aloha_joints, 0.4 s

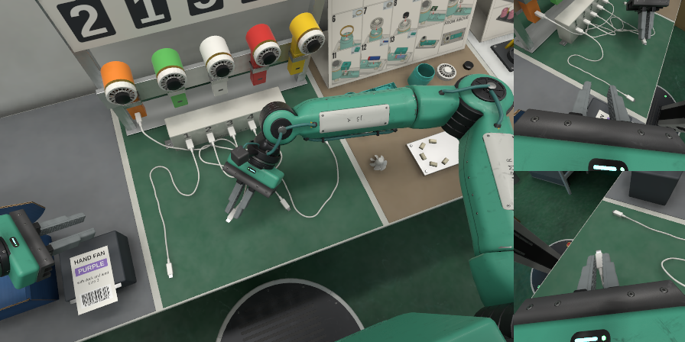R joints 83 30 -91 107 -53 59 -64, 432 51 99, -47 61 -64, 80 60 -1, 11. L joints 115 90 -111 122 -53 56 -49, 472 324 181, 26 -72 -64, -94 -34 1, 27. Torso joints 539. Base. Camera 253 84 766, 34 -15 -93, -34 -94 3
[1.999, 1.571, -1.939, 2.124, -0.924, 0.969, -0.847, 0.24, 1.456, 0.522, -1.596, 1.864, -0.926, 1.024, -1.112, 0.10, 0.539, 0.000, 0.000, 0.000]

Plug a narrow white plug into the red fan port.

[1.999, 1.571, -1.940, 2.124, -0.925, 0.970, -0.847, 0.24, 1.536, 0.646, -1.649, 1.976, -1.014, 0.809, -0.853, 0.00, 0.539, 0.000, 0.000, 0.000]
